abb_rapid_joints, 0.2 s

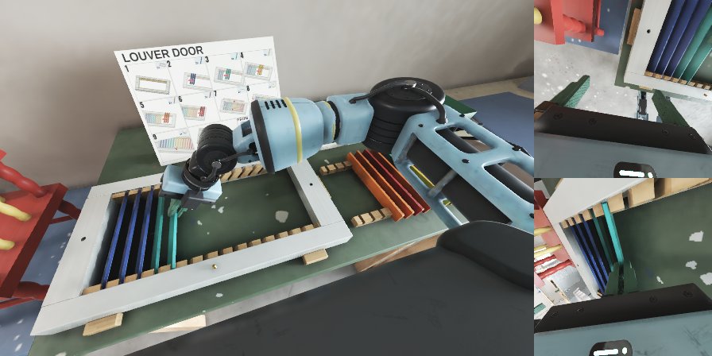R joints 121 14 -100 98 -84 41 81, 463 130 881, 0 64 -77, 0 -77 -64, 5. L joints 148 79 -89 131 113 -107 55, 341 351 1029, 0 0 -100, 0 -100 0, 110. Torso joints 361. Base. Camera 204 -21 1256, 61 -18 -77, -28 -96 0
T_ROB_R: MoveAbsJ [121.1,13.6,-99.6,97.6,-84.2,40.9,80.6], vmax, fine, tool0;
T_ROB_R: g_MoveTo 4.7;
T_ROB_L: MoveAbsJ [147.7,79.3,-88.9,130.9,112.9,-107.3,55.3], vmax, fine, tool0;
T_ROB_L: g_MoveTo 110.0;
Set_torso [360.8];
Set_base [0.0,0.0,0.0];

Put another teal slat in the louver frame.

T_ROB_R: MoveAbsJ [120.7,13.1,-99.8,97.0,-84.6,40.7,80.6], vmax, fine, tool0;
T_ROB_R: g_MoveTo 0.0;
Set_base [0.0,-0.2,0.0];
